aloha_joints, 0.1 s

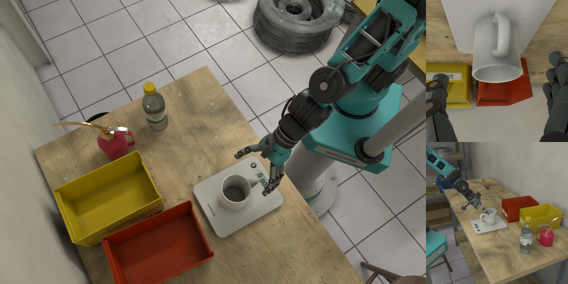R joints -60 16 131 0 -2 -90, 252 407 142, 29 50 -82, -87 50 0, 105, tips 0 -61 122, 19 58 123, 0 59 123, -19 59 123. Camera 279 720 984, 11 -38 -92, -94 -35 3
[-1.054, 0.274, 2.283, 0.002, -0.028, -1.563, 0.99, 0.000, -0.061, 0.122, 0.019, 0.058, 0.123, 0.000, 0.059, 0.123, -0.019, 0.059, 0.123]

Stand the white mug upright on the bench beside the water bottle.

[-1.055, 0.295, 2.268, 0.004, -0.033, -1.562, 0.99, 0.000, -0.061, 0.122, 0.019, 0.058, 0.123, 0.000, 0.059, 0.124, -0.019, 0.058, 0.124]
